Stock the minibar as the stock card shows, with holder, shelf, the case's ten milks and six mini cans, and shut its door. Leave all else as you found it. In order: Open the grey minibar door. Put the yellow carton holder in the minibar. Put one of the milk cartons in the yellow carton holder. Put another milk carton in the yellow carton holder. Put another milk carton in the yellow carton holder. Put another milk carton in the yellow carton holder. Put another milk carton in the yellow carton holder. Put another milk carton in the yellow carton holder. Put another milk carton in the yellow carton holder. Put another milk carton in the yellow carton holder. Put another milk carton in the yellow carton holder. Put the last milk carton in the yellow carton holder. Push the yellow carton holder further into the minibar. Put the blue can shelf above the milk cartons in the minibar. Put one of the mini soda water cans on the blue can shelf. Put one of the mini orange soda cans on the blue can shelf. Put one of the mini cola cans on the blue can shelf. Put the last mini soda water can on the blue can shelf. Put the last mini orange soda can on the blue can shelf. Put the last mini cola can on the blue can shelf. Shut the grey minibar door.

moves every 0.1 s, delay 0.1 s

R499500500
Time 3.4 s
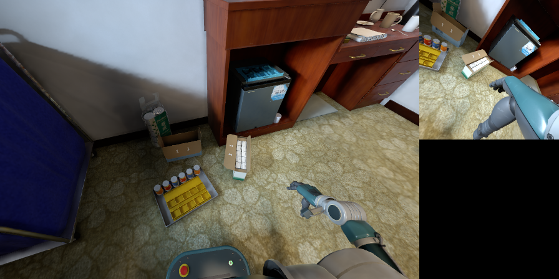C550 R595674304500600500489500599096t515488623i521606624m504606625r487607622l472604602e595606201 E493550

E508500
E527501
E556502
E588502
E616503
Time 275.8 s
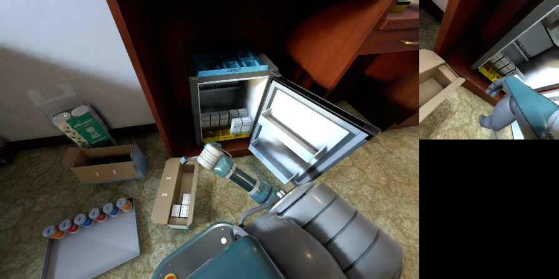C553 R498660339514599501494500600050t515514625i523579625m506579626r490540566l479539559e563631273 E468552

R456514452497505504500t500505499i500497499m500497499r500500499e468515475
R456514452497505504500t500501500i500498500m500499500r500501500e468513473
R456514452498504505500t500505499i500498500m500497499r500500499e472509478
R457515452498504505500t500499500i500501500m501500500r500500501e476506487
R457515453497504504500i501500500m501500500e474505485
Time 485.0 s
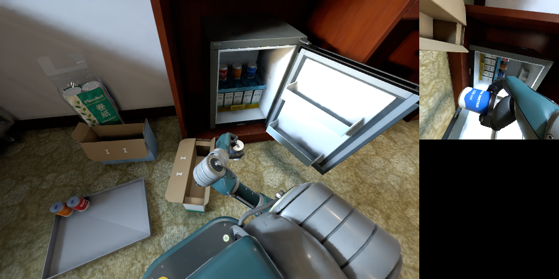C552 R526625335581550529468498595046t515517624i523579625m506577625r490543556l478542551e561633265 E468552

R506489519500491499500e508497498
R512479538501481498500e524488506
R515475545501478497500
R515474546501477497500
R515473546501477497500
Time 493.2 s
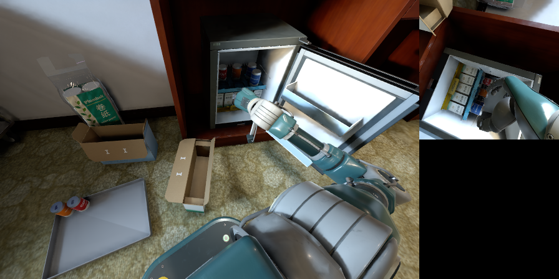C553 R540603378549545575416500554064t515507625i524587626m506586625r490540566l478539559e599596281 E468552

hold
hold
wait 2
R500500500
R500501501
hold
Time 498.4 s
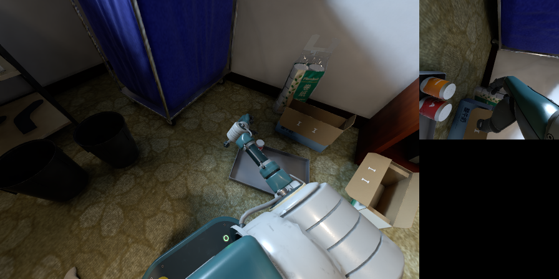C553 R559658390580556519477500597067t515506625i524588626m506588625r490540566l478539559e566626283 E468552

R503510503500504501500
hold
hold
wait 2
R502499500
R503499500
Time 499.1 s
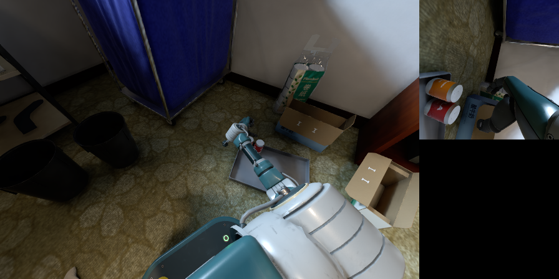C553 R561663391581557513484500599067t515506625i524588626m506588625r490540566l478539559e560628286 E468552

hold
hold
hold
R500515501500501500500
R500532502
R500538502500501500500
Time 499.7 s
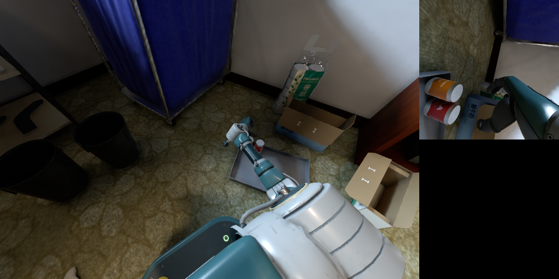C553 R561665391581557513484500599067t515506625i524588626m506588625r490540566l478539559e559628286 E468552

R500535502
R500532501
R500527500
R500524499
R500521500
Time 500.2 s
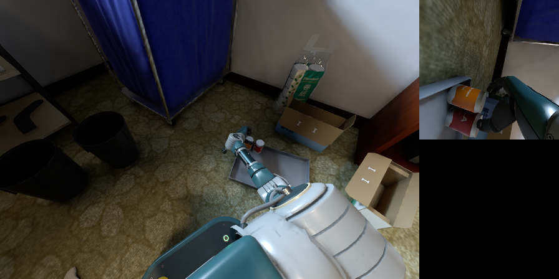C553 R562684392581557512485501599067t515506625i524588626m506588625r490540566l478539559e553629288 E468552

R500512500
R500504500
hold
Rt500502500i500498500m500497500
Rt500507500i500493500m500492500
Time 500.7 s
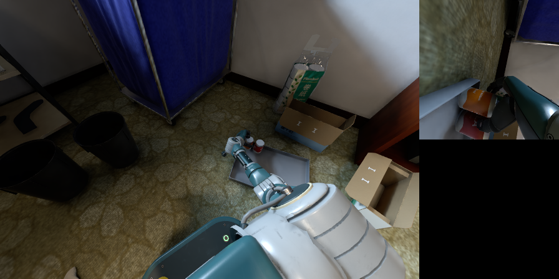C553 R562690392581557512485500599067t515506625i524588626m506588625r490540566l478539559e550629289 E468552

Rt500511500i500489500m500488500
Rt500501500i500498500m500497500
Rt500510499i500496499m500496499r500500499
Rt501524495i499489498m500490497r500500497l501500498
Rt503538490i499481497m499482495
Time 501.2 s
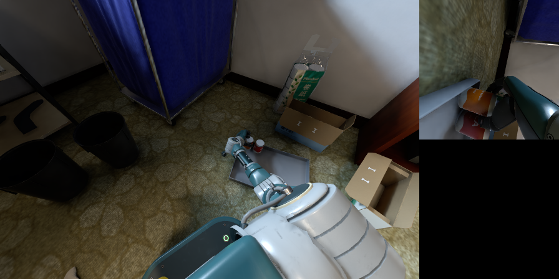C553 R562690392581557512485500599049t515515624i524580625m506579625r490540565l478539559e550629289 E468552

Rt503536489i498480497m499483496r500500497l501501497
Ri498479496m499482495r500500497
Rt503530492i498482497m500485497l501500498
Rt502524494i499486498m500488497r500500497l500500498
Rt502517497i500490499m500492499l500500498
Rt501512498i500492499m500495499r500500497l500500498
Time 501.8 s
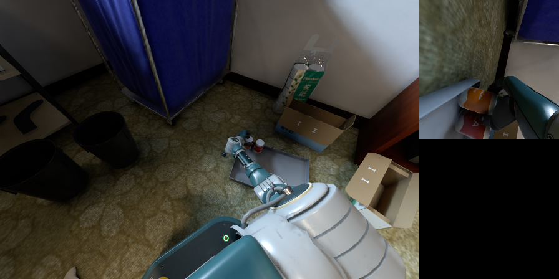C553 R562690392581557512485500599044t515518624i523578625m506575625r490540560l479540555e550629289 E468552

Rt501509499i500494500m500496500l500501498
R500496500t500506499i500495499m500497499r499501498l500501498
R500484499t500505500i500496500m500498500e508499499
R500474500t499504499m500499499r499502500l500501500e512498497
R500479500t500507499m500498500r500501501l500500501
Rt500511498i499494499m500497499r500501500
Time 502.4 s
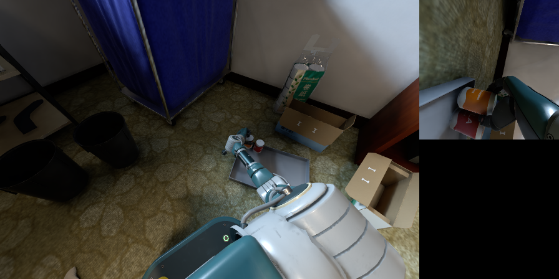C553 R562685392581557512485500599046t515516625i524578626m506576625r490541557l478541552e553629288 E468552

Rt500513498i499492499m500495499r500501499l500500499
Rt500513498
Rt500513498i499491499m500494499
Ri499492499m500495499r500501499
R499499500t501512499
Rt501511499i499493499m500496499
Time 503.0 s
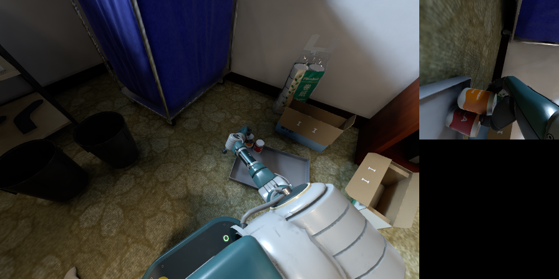C553 R562683392581557512485500599044t515517624i524578625m506575625r490543557l478541551e554629288 E468552

Rt500510499
Rt500509499i499494499m500497499
Rt500508499i499495499m500498499
Rt500507499r500499500
R499483500r500499501
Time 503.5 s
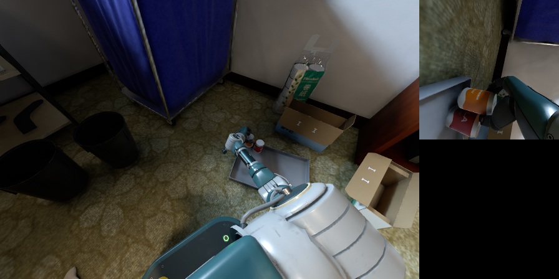C553 R562683392581557512485500599045t515517625i524578625m506575625r490543556l478541551e554629288 E468552

R499456500t500510499i499493500m500496500
R499438498500499499500t500513498m500496499r500501500
R496434496501496499500t500514498i499492499m500495499r500501499
R489436491501489498500t500512498
R482438485501480497500t500510498i499493499m500496499e537487488
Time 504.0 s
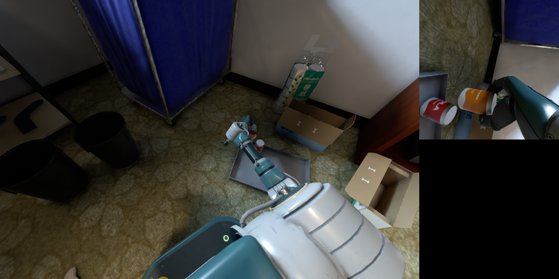C553 R560657391581557517480499598044t515517624i524578626m506575625r490543557l478541551e561627286 E468552

R477440481502475496500t500509499i499494500m500497500e544481487
R475441480503473495500t500508499
R475442480503473495500t500509499i499494499
R476442480502473495500t500508499
R476441481502473496500t500507499i499495499m501498499
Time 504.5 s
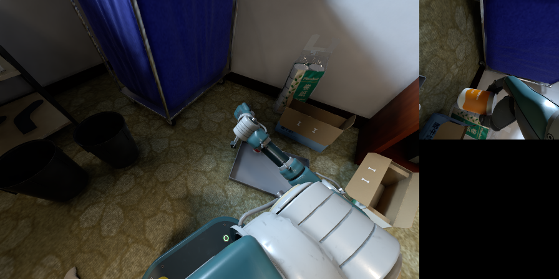C553 R547625383568549555437499578045t515517624i524578626m506575625r490543556l478541551e582617280 E468552

R476441481502473496500t500506499r500499501l501500501
R481454485502479496500t500507499
R491477493501489498500t500510499m500497499
R498494499t500513498i499493499m499495499
Rt501514498i499492499r500501499l500500499
